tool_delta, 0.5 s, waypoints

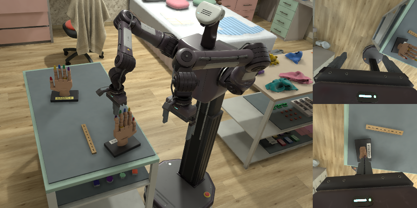R -111 888 1124, 0 100 0, -63 0 78, 1. L 149 712 835, 0 100 0, -70 0 72, 110. Base. Camera 1978, 6 59 81, 99 -10 0

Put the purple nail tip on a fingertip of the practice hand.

R499500522500500500499 L499500500500500500500 B500500500
